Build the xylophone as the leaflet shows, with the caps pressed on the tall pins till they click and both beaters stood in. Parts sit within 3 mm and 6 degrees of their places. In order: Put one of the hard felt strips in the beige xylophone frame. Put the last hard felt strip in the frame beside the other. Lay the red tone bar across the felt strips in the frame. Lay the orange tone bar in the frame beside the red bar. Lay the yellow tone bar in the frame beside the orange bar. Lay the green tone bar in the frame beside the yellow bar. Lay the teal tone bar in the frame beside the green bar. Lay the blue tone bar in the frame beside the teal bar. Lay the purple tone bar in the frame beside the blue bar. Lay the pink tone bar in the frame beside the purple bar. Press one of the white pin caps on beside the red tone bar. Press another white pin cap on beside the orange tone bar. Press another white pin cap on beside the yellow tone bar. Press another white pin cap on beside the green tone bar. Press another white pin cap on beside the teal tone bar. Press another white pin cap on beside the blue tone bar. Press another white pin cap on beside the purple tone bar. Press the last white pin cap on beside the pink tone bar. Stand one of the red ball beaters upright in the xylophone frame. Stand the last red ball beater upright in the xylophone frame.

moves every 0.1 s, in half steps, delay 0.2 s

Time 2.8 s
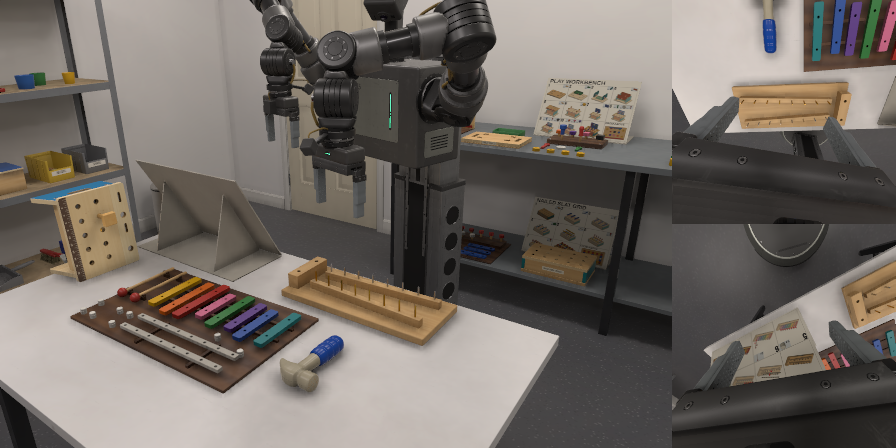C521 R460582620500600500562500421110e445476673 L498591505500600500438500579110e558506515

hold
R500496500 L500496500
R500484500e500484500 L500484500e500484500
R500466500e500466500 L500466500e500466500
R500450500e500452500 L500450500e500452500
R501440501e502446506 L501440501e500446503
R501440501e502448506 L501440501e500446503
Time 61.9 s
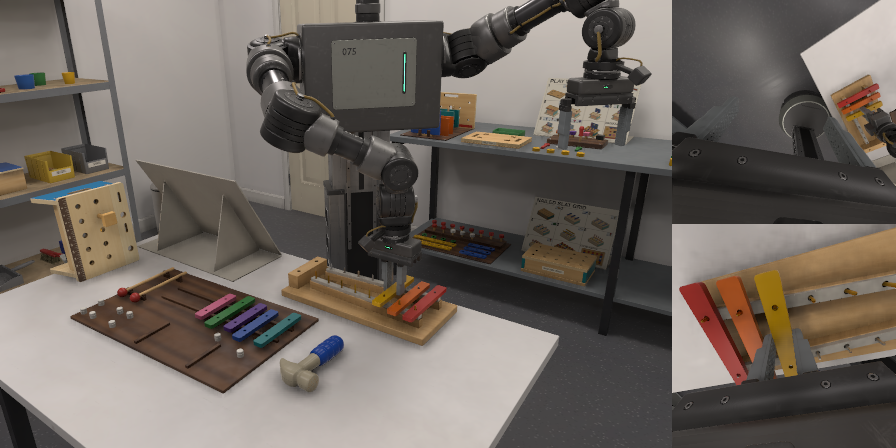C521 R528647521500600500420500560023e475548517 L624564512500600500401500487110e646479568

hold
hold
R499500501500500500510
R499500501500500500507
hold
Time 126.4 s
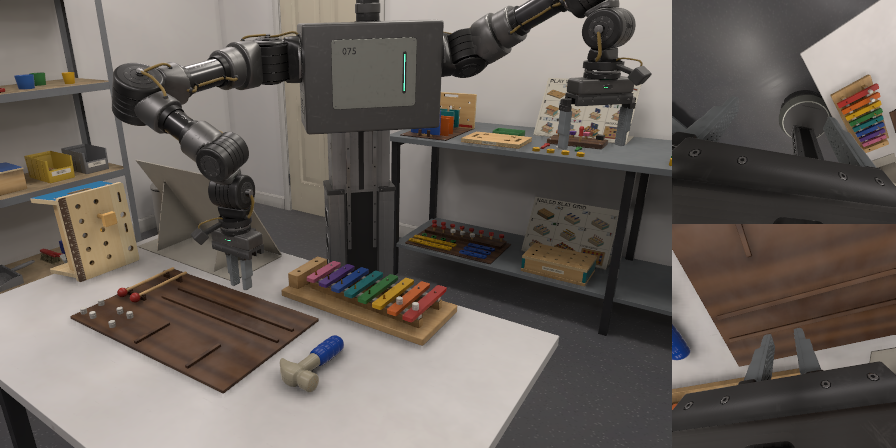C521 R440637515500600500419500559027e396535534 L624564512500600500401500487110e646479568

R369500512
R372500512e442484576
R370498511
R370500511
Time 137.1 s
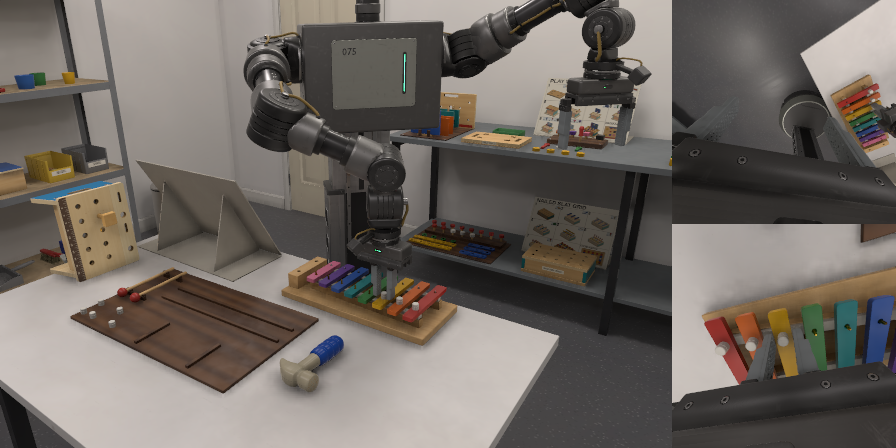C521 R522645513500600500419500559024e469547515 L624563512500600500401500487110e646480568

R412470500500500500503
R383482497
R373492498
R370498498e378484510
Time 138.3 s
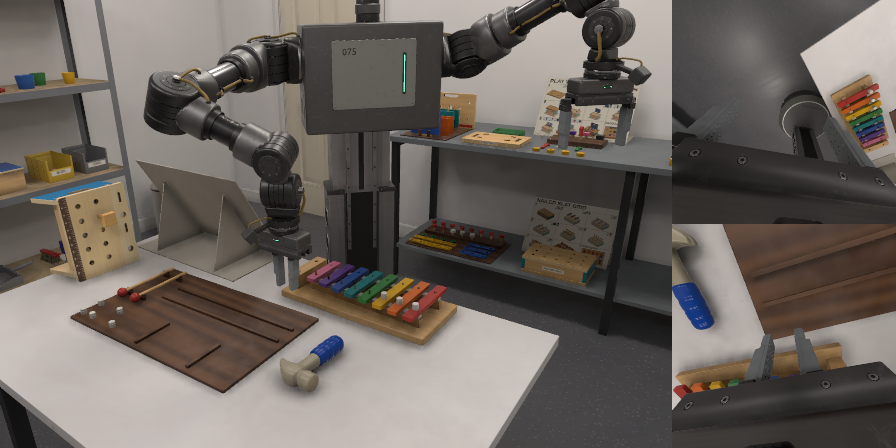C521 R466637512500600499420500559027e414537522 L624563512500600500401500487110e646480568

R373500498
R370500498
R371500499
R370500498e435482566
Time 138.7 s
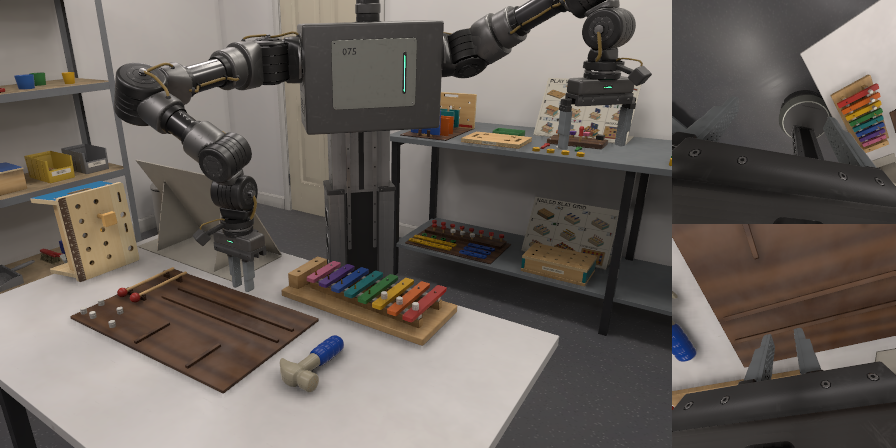C521 R442637512500600499420500559027e396535534 L624564512500600500401500487110e646480568

R373500498
R373498498
R373498498
R373498498
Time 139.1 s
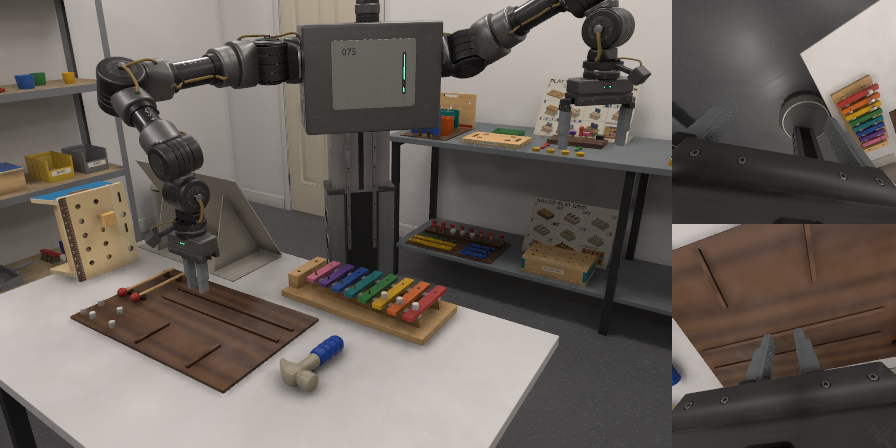C521 R418637511500600499419500559027e383532547 L623563512500600500401500487110e646480568

R370502498
R374508500
R377518500
R392540499
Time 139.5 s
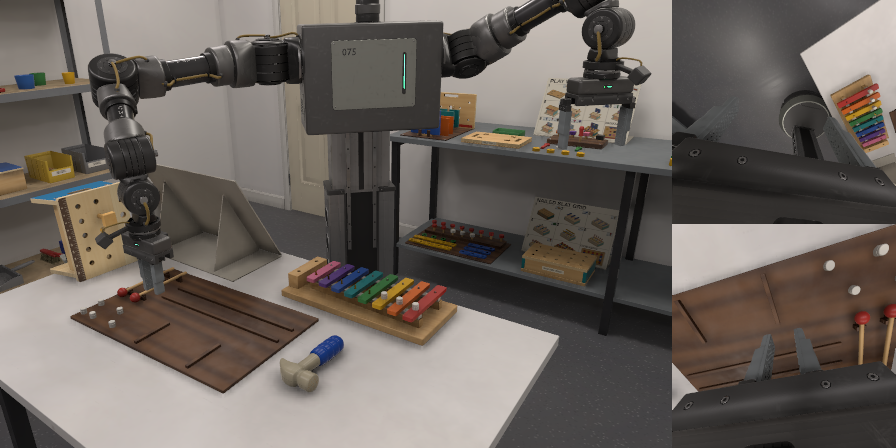C521 R397637511500600500419500559027e375531557 L624563512500600500401500487110e646480568

R415558498e512526481
R451562499
R480548499
R497528500
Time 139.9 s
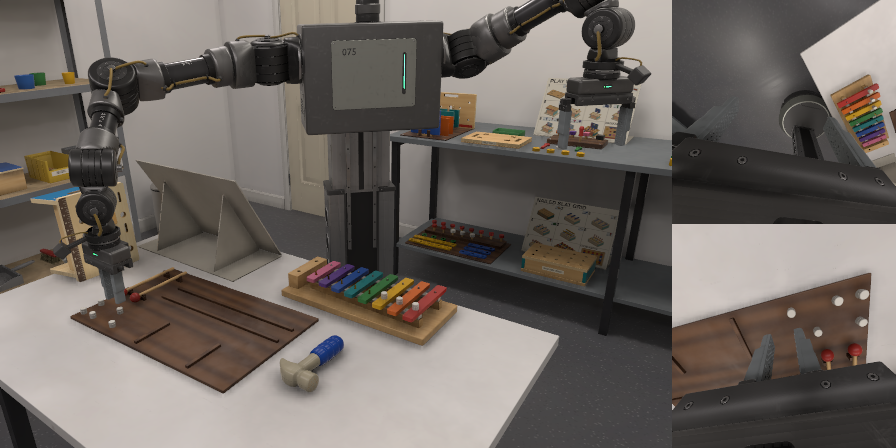C521 R373644511500600500420500559027e375535559 L624563512500600500401500487110e646480568

hold
hold
hold
R500500500
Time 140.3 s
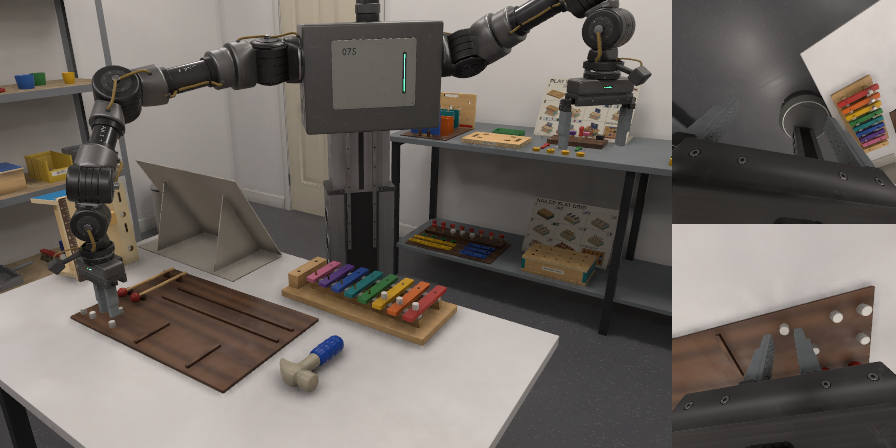C521 R370650511500600500419500559027e377538556 L624564512500600500401500487110e646479568

R500508500
R500516500
R501528501
R500534500
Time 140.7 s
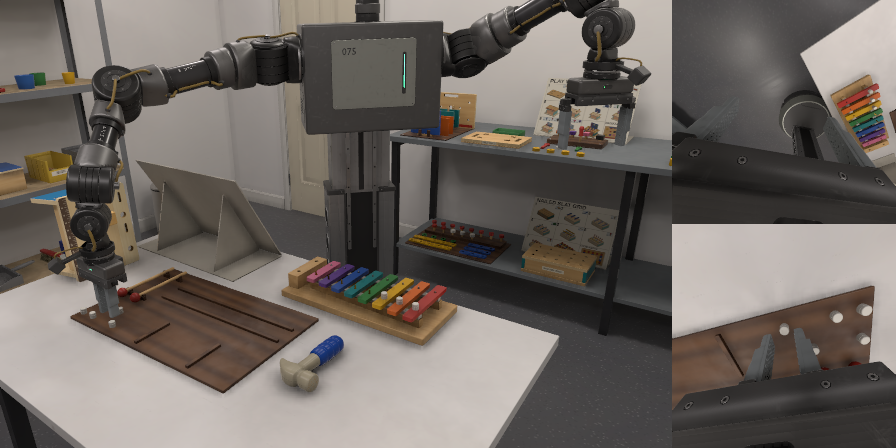C521 R370650511500600499420500559027e377538556 L624563512500600500401500487110e646479568

R500532500
R500524500
hold
hold
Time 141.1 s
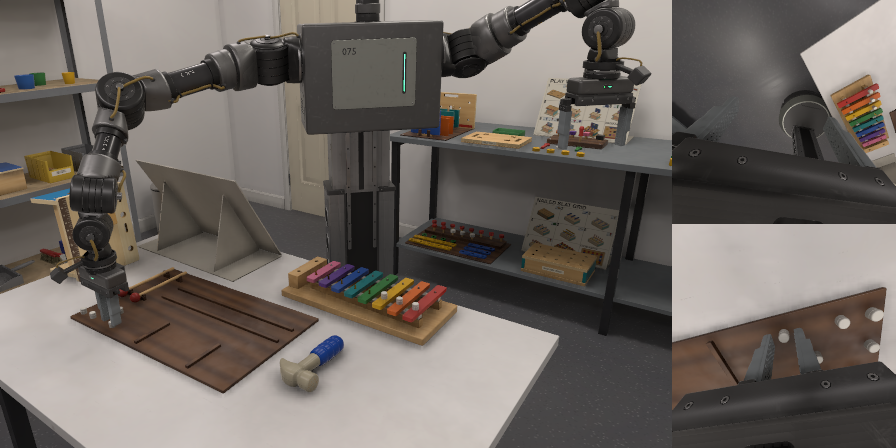C521 R370655511500600500420500559027e379542554 L624563512500600500401500487110e646479568

hold
R500500500500498500473
hold
hold
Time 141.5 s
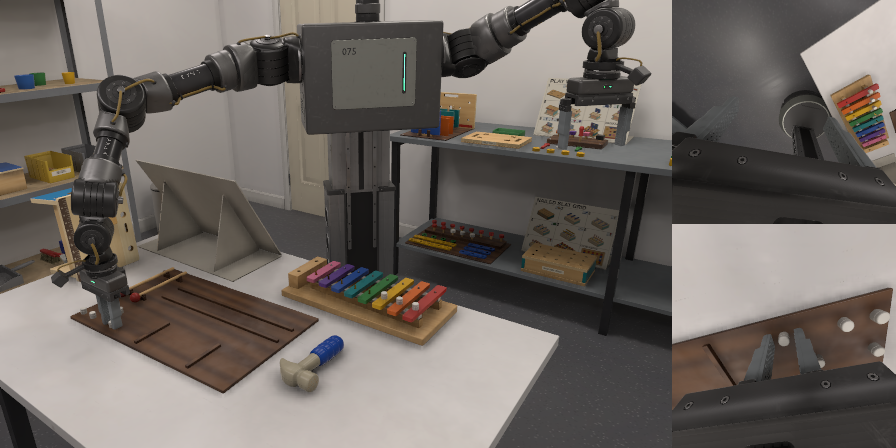C521 R370658511500600499420500559027e379543554 L624563512500600500401500487110e646479568

hold
hold
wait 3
R500480500
R503458500
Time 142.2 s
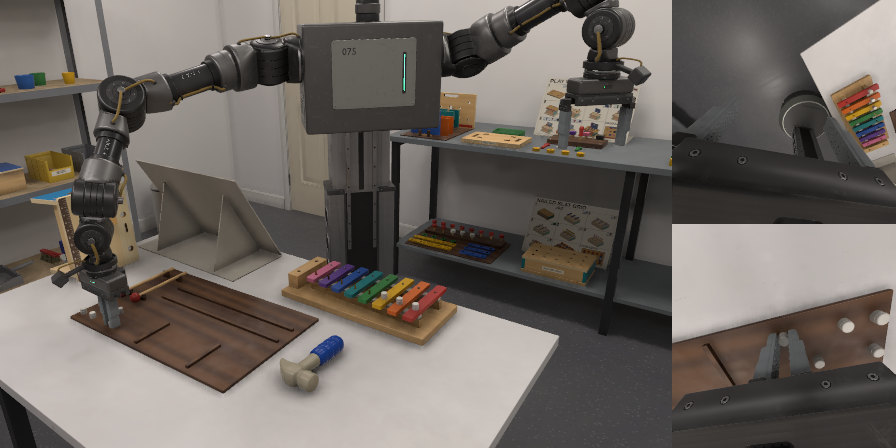C521 R370658511500600500419500559013e379543554 L624563512500600500401500487110e646479568

R514428501
R532410503
R561412505
R589428507
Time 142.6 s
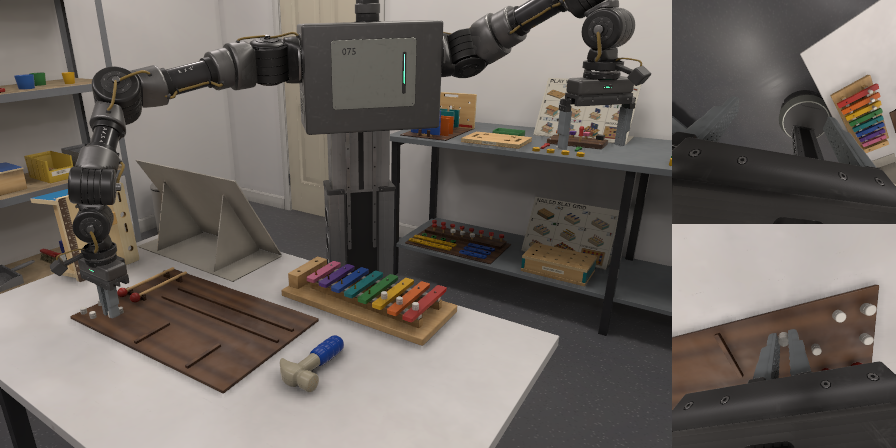C521 R371651511500600499419500559013e377538556 L623564512500600500401500487110e646479568

R613458507e502476493
R623480506
R629494506
R628498509
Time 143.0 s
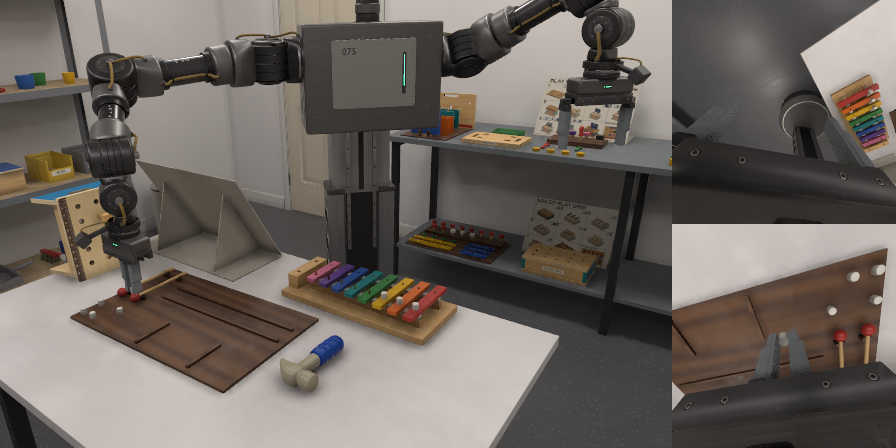C521 R385637512500600499419500559013e373531560 L624563512500600500401500487110e646479568

R628500509
R628500509
R628500509e553508434
R627500507e561506430
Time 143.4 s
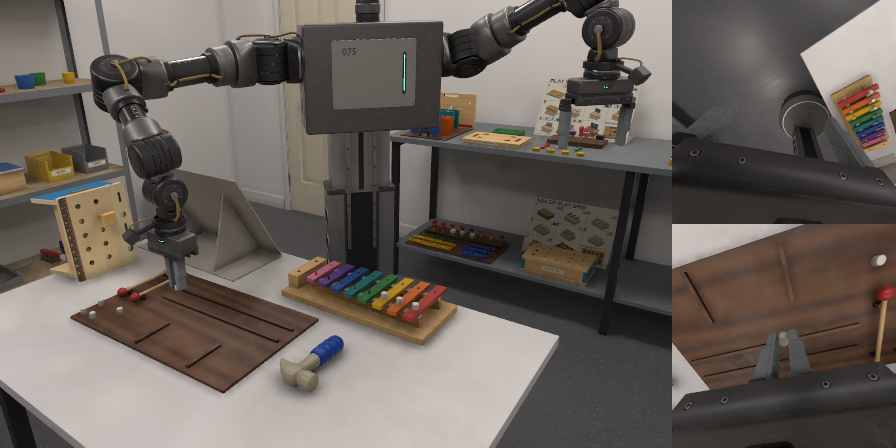C521 R412636513500600499419500559013e378532553 L624563512500600500401500487110e646479568

R627500507e571508426
R627500507
R627500507
R628500509
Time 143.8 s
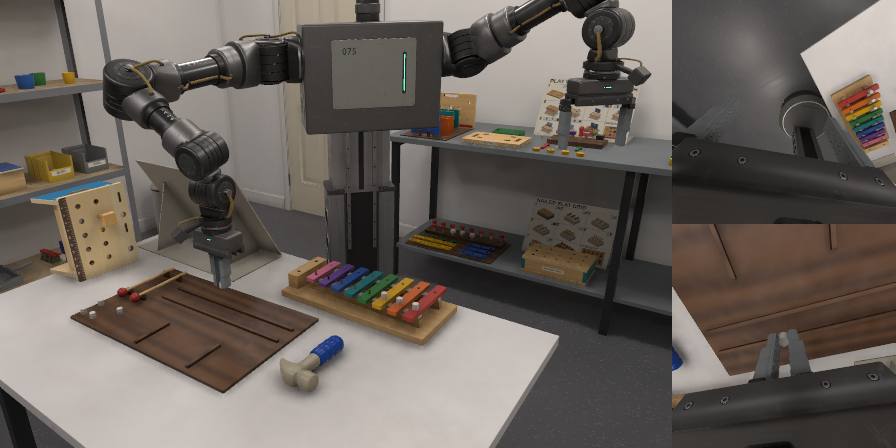C521 R433637515500600499419500559013e389533540 L624564512500600500401500487110e646479568

R628500509
R628500509e607510437
R626500509
R626500506
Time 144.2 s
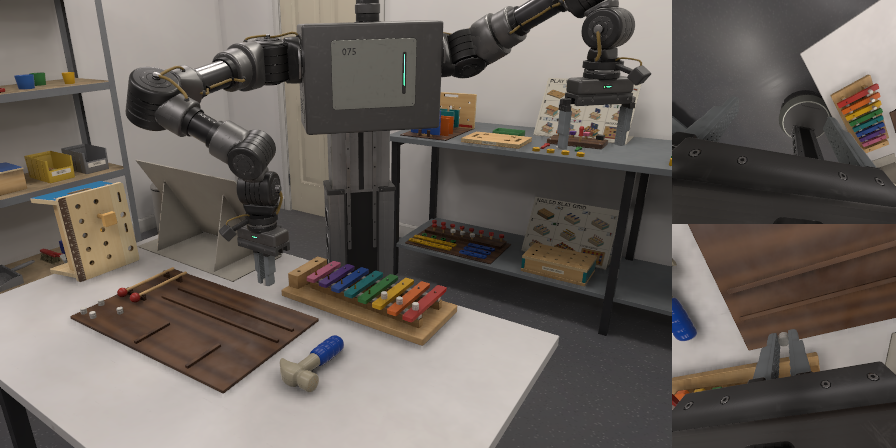C521 R457637516500600500419500559013e406536527 L624563512500600500401500487110e646479568

R627500507
R627500507
R626500509
R623502509e623510482
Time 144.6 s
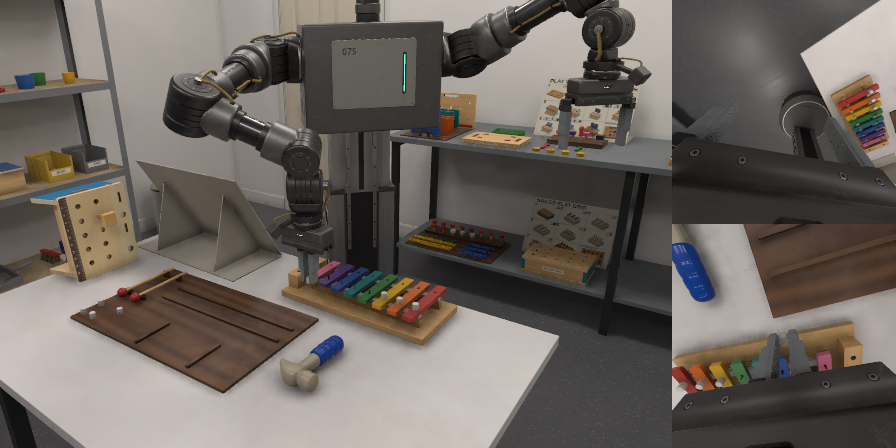C521 R484637518500600500419500559013e428539517 L624564512500600500401500487110e646479568

R617506508e618506489
R604512506
R572520506
R540524502
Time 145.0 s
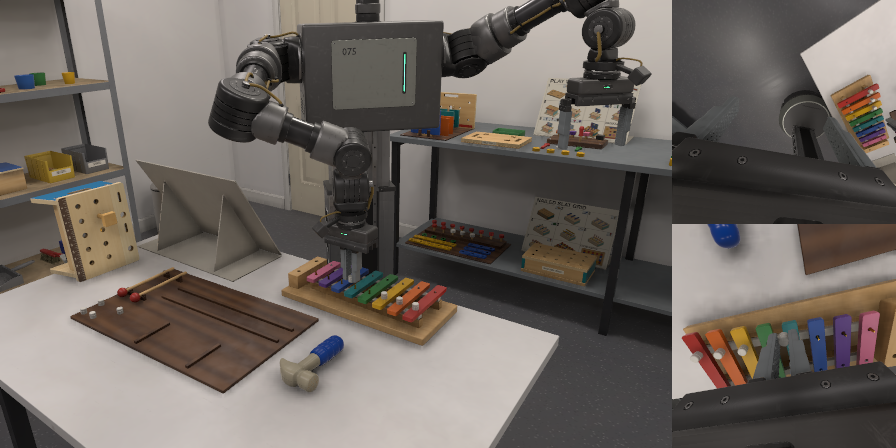C521 R507638520500600500419500559013e451541513 L624564512500600500401500487110e646479568

R514518501
hold
hold
hold
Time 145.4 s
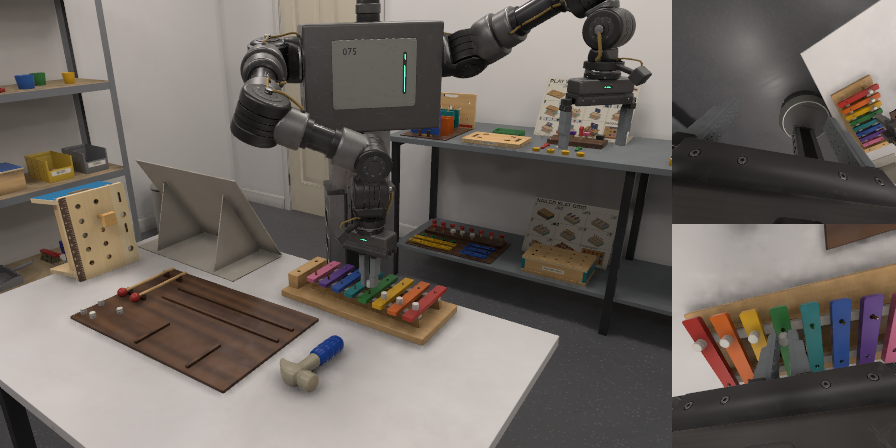C521 R514641520500600500419500559013e461544514 L624564512500600500401500487110e646479568

hold
R500500500
R499502499
R499506499
R499508499
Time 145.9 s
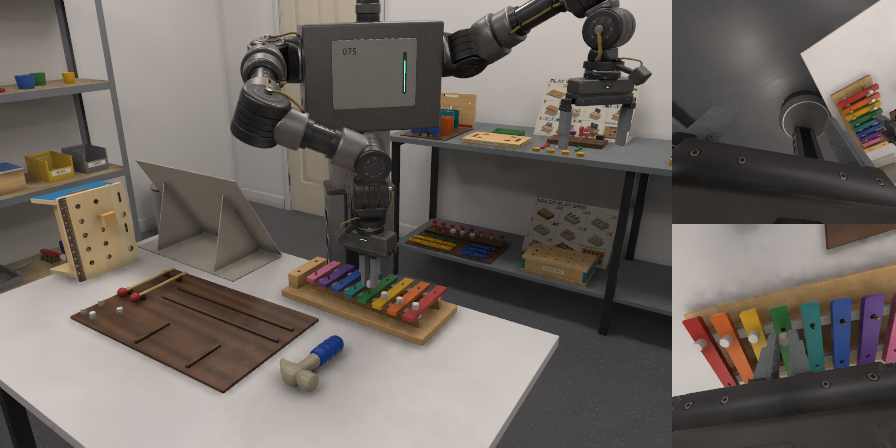C521 R514641520500600500419500559013e461544514 L624564512500600500401500487110e646479568

R500510500
R500510500
R499512501
R499510501
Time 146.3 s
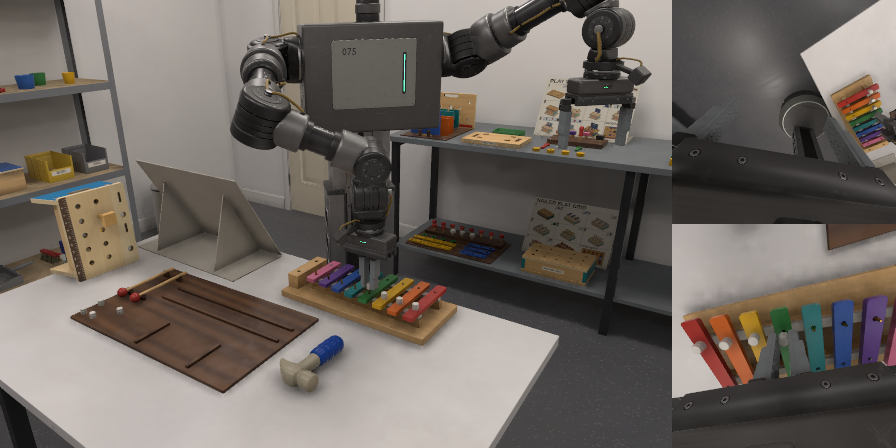C521 R514642520500600500419500559013e461545514 L624563512500600500401500487110e646479568

R499510501
R500510500
R501510501
R501514501
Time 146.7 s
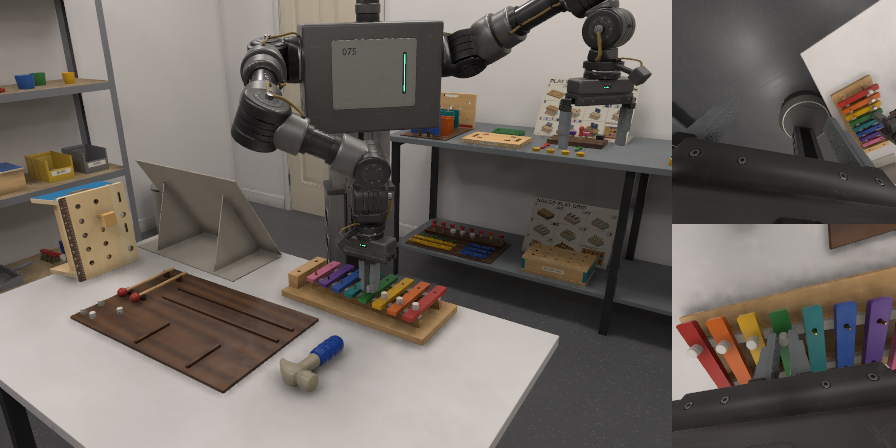C521 R514644520500600499419500559013e461547515 L624564512500600500401500487110e646479568

R501516501
R500500500500500500500
hold
hold
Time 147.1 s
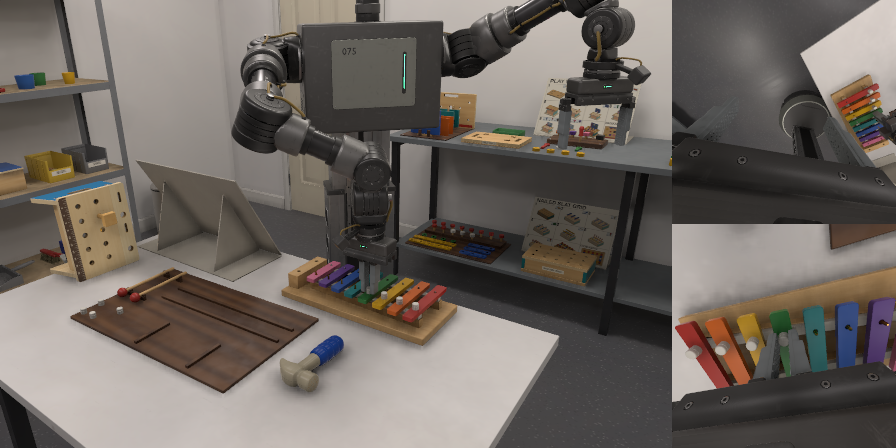C521 R514645520500600499419500559013e461547515 L624563512500600500401500487110e646479568

hold
hold
hold
R500498503501500499500
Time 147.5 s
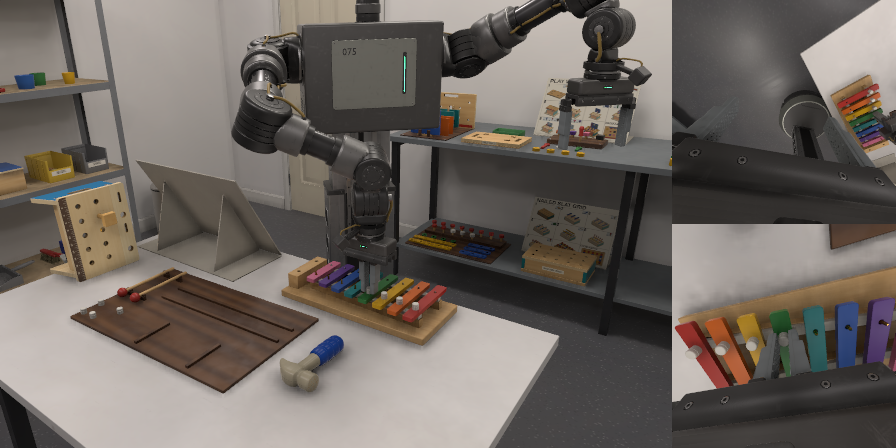C521 R514645520500600499419500559013e461547515 L624564512500600500401500487110e646480568

hold
R500496503
hold
hold
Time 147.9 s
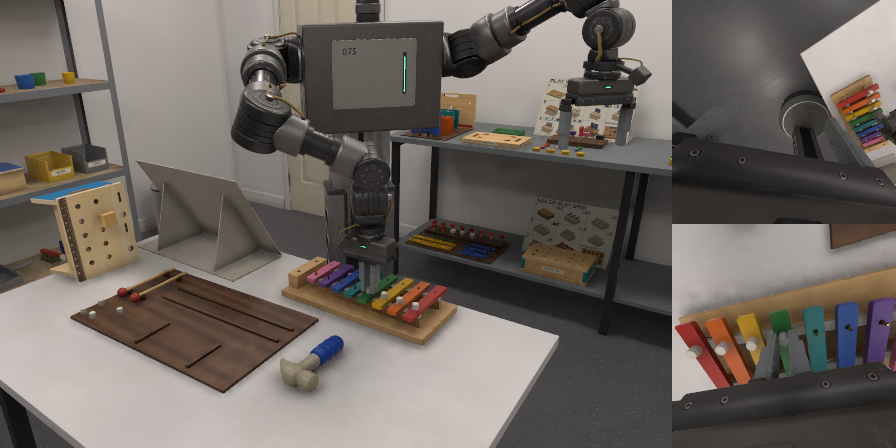C521 R514645520500600499419500559013e461547515 L624564512500600500401500487110e646479568

R499498501
hold
hold
hold
R499498501500500500511
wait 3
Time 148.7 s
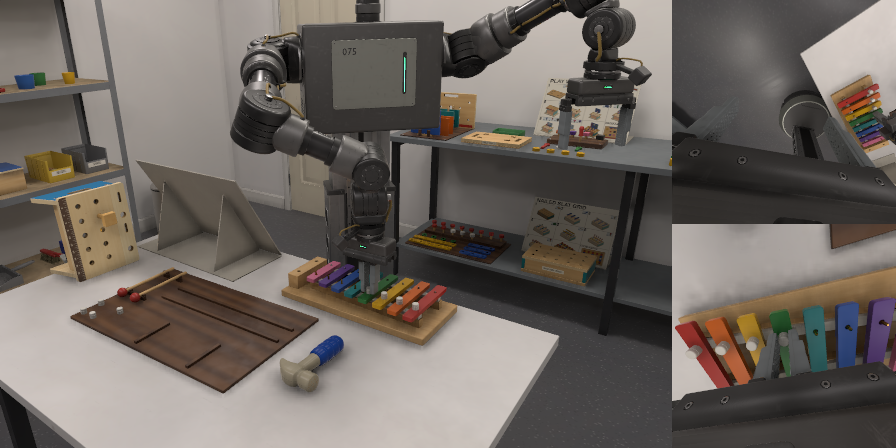C521 R514645520500600499419501559013e461547515 L624564512500600500401500487110e646479568

R500494500
R500476500
R484462500501500501500
R449460503
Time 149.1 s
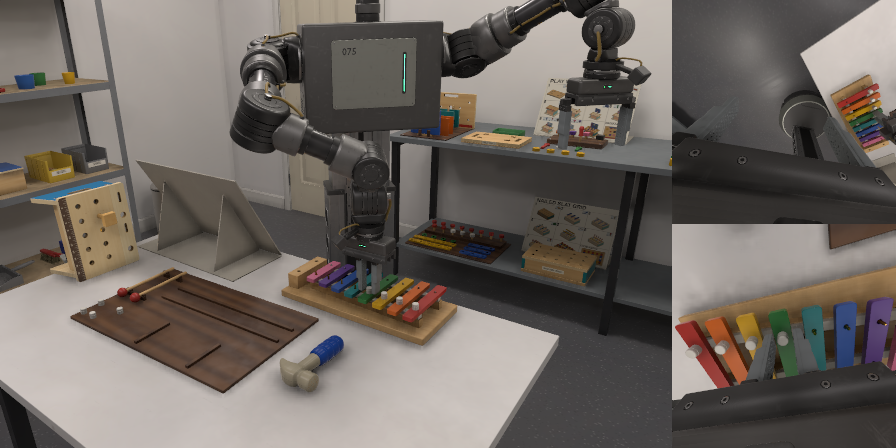C521 R514644520500600499419501559024e460547515 L624563512500600500401500487110e646479568

R410472505500500500503
R386484505500500500500
R376494505
R376498505e381488520
